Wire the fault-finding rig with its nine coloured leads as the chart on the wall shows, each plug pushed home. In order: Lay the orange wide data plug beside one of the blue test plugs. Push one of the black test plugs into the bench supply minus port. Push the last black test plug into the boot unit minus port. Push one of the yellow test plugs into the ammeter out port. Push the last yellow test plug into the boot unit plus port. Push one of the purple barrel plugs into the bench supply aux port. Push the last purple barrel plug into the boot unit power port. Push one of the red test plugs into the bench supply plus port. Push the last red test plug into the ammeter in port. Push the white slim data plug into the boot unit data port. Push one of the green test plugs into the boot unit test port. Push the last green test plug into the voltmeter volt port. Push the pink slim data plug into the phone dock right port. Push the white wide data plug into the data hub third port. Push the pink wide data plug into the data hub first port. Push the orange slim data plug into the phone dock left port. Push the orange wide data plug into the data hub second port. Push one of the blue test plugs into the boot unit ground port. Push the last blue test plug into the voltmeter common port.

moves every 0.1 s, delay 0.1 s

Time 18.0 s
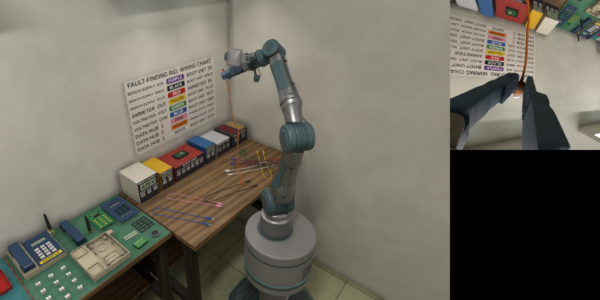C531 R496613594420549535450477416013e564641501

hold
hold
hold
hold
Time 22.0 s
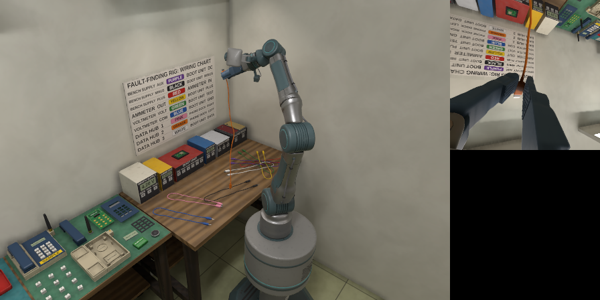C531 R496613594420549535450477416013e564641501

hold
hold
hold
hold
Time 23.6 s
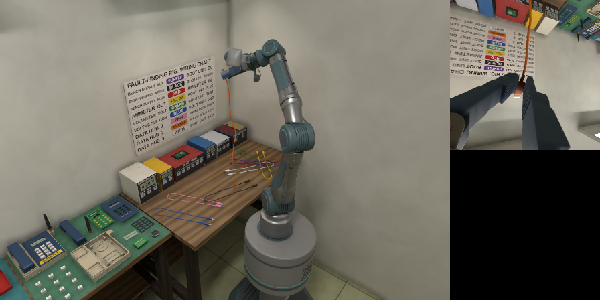C531 R496613594420549535450477416013e564641501

hold
hold
hold
hold
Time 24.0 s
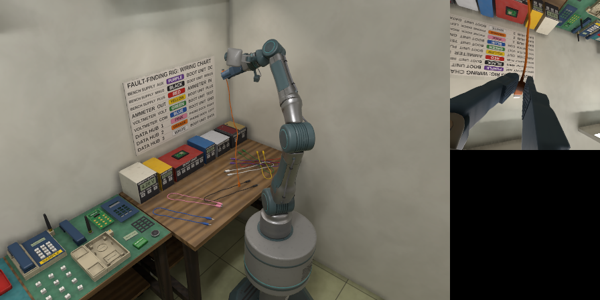C531 R496613594420549535450477416013e564641501

hold
hold
hold
hold
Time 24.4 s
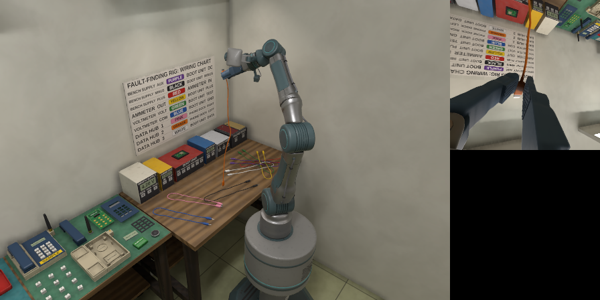C531 R496613594420549535450477416013e564641501

hold
hold
hold
hold
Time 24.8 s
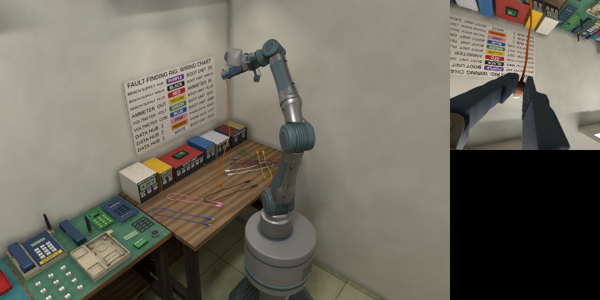C531 R496613594420549535450477416013e564641501

R497498492497500503500
R491498482494499507500
R485497469490499510500
R481497460486499512500
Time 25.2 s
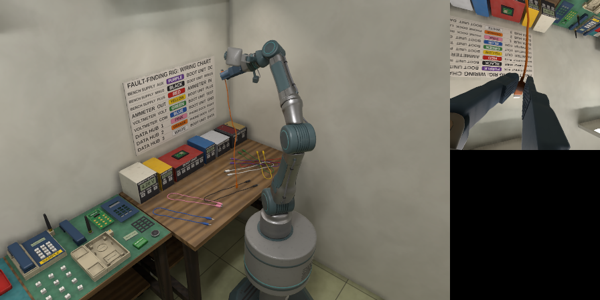C531 R494613589417546531452469418013e566643497

R478496453482499514500
R476496450479499515500
R476496449478499514500
R477497451478499513500
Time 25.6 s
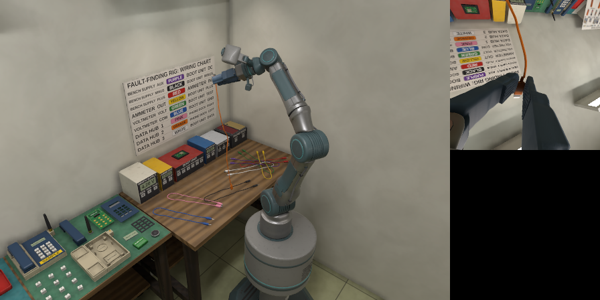C531 R484612569408535520462439430013e581647492

R479497455478499511500
R481498459479499508500
R481498462481500507500
R481499463481500506500
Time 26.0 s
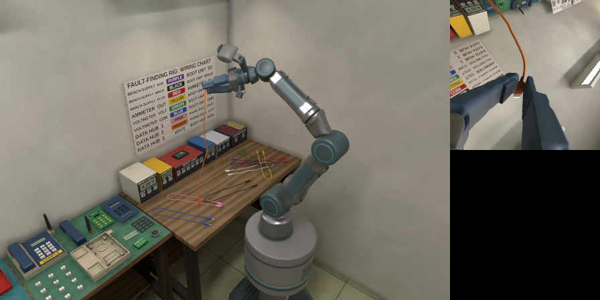C531 R475611551404526510472416453013e601650504

R482499464481500505500
R482501464481500504500
R481506463481501502500
R480513462480501501500
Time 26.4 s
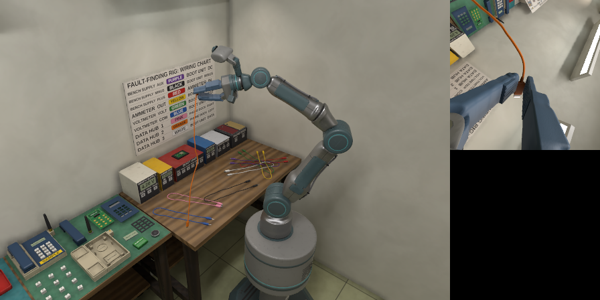C531 R468612537402522505478405479013e608650528

R481525474485501498500
R486540495494501493500
R489546516503501489500
R489543532509500489500
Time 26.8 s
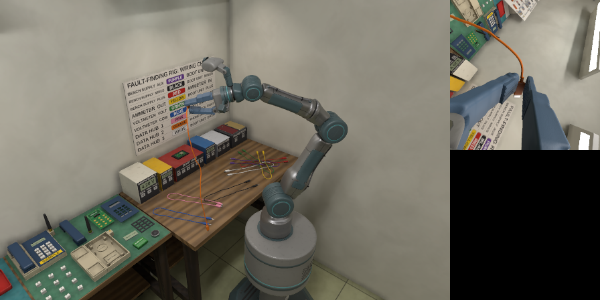C531 R461625530404528503472404494013e606649533

R488539540512499489500
R489537543512499489500
R490537543512498489500
R491538543512497489500
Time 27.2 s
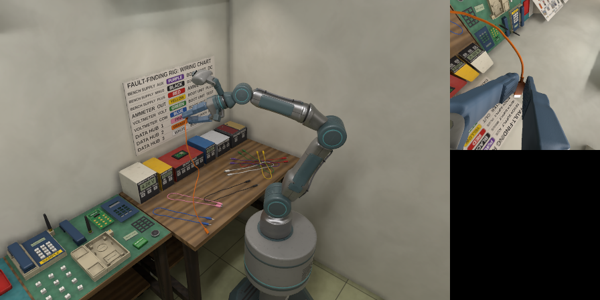C531 R456642546410542507457412478013e598646518

R491538543511495488500
R491537542511493487500
R488538540512489487500
R486539538513485487500
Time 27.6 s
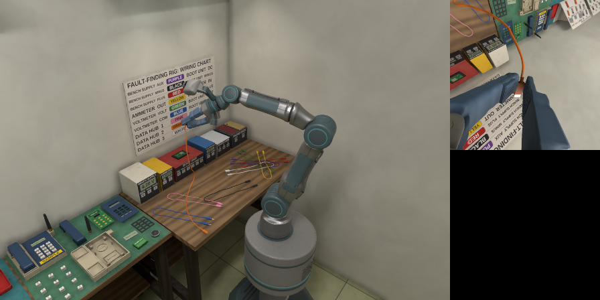C531 R451658564418556507446426460013e582641516

R483539534513481486500
R481538530514477485500
R480536523514473485500
R480533516513471486500
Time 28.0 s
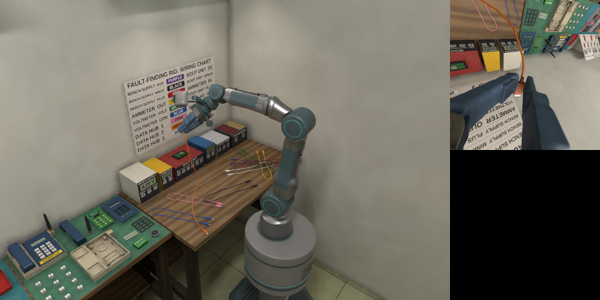C531 R444673577429570498448445435013e567637524

R480530509512469488500
R480527503511468488500
R480526497510466489500
R481525493510465489500
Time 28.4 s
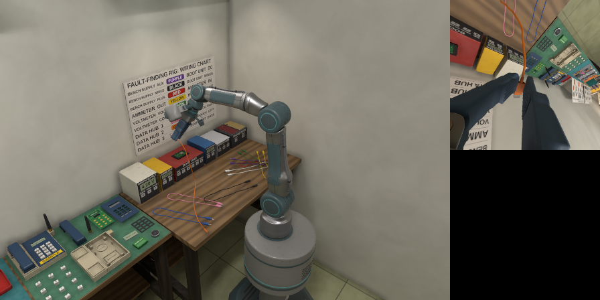C531 R434688582452586483481470406013e541639542

R483525490510463490500
R484524487510462490500
R487524484510460490500
R490525481510459490500
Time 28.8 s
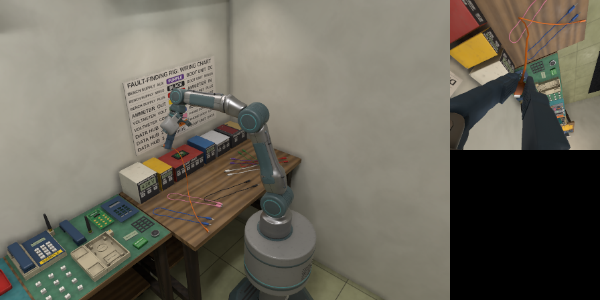C531 R427698578474594477525483405013e527643548

R494526478509459491500
R497526476508458491500
R501528473507457491500
R505531470507457490500
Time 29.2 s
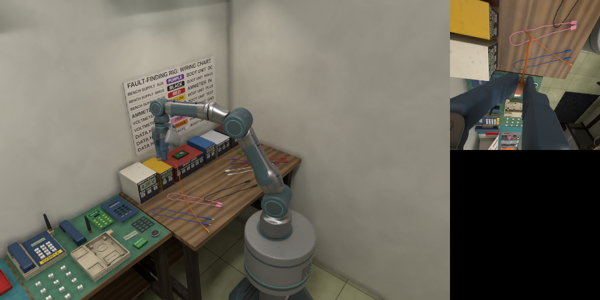C531 R424709570501598482574488434013e512649548

R510534468505459490500
R514536466504461490500
R518538466502466490500
R521538466501471491500
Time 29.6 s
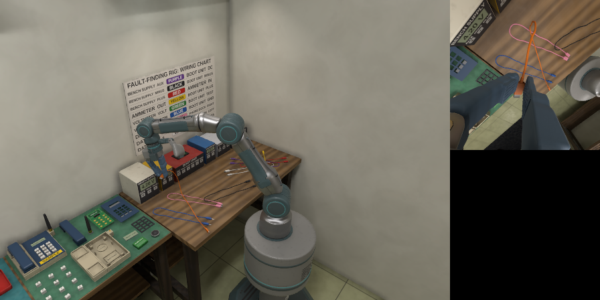C531 R427724556522598498597478488013e505652541

R523537468499477492500
R525536468499482493500
R525535468499487495500
R526534468500491498500
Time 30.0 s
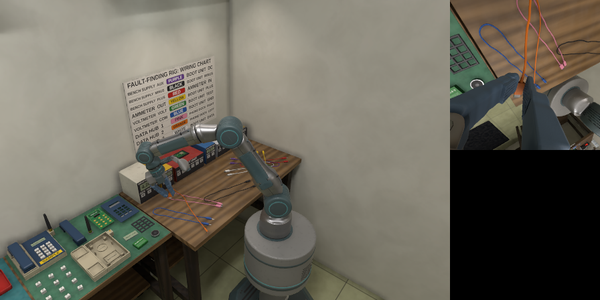C531 R437743540534594510590465525013e505652531

R523527474500495500500
R517518481
R510509490499500500500
R504503496
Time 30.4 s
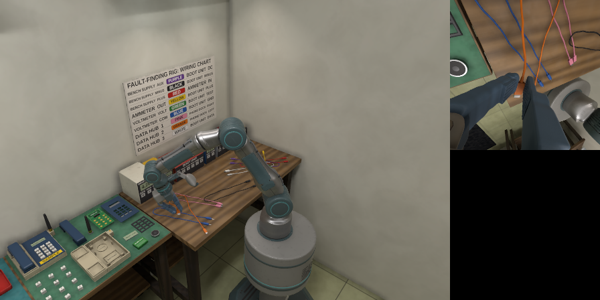C531 R445753531534593512588464531013e507650528

R502500499499500500500
R501499500
hold
hold
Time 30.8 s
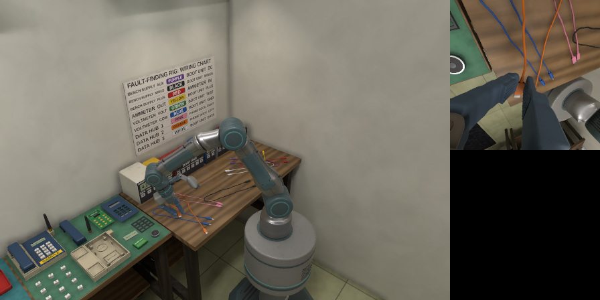C531 R446755530534593511588464531013e507650528

R510502494
R518507487501499500500
R523511484
R524513485500499500500
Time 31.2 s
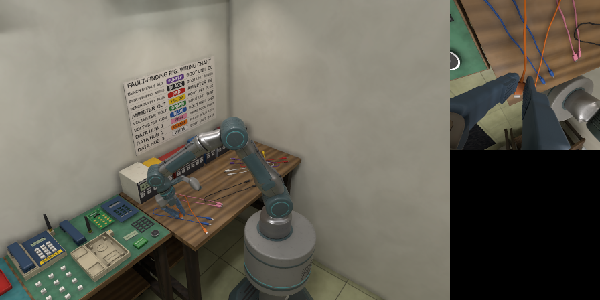C531 R450757526534593513588464532013e510649526

R525517486499499500500
R524520487
R523522489500499500500
R520522491500498500500
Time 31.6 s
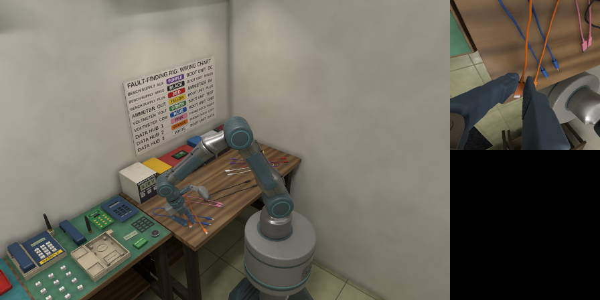C531 R460766520534593513587464533013e512648523

R515521493
R509519496
R505511499
R502503500
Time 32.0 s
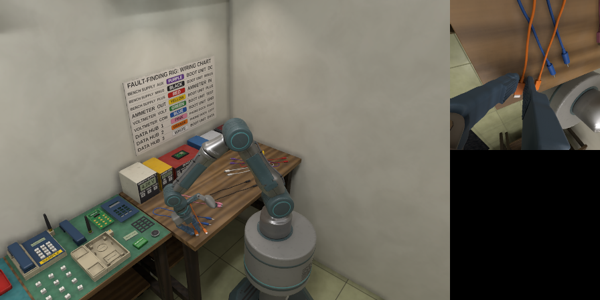C531 R465774518533593514587464535013e511649522

hold
hold
R501499500500500500514
R501498499500500500510
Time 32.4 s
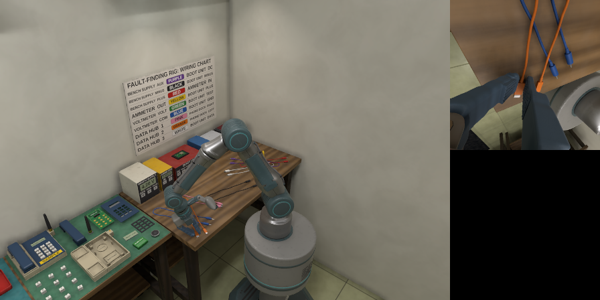C531 R465775518533593513587464535013e510649522

R502498500
hold
hold
R501500500
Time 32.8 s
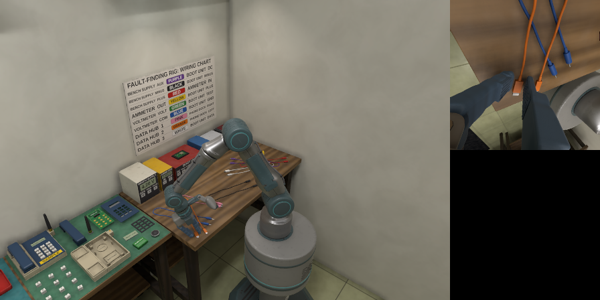C531 R465774518533593513587464534021e510649522

hold
hold
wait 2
R503490499500500500503
R504479498499500501510
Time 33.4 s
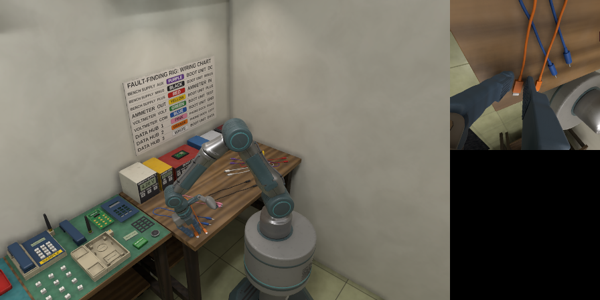C531 R466774518533593513587464534023e511649522

R503468497497500508500
R500464498495500514500
R498467500495500513500
R496475502497500507500
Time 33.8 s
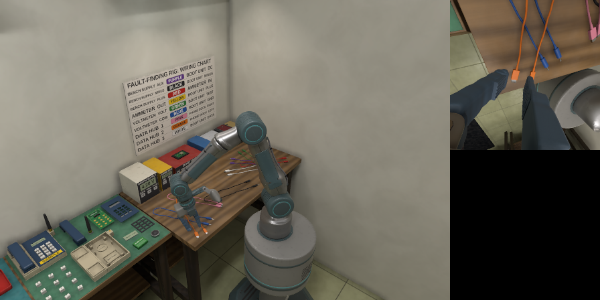C531 R466760517519598508591480536032e528641526

R497486502
hold
R501499501500500500500
hold
B499500500
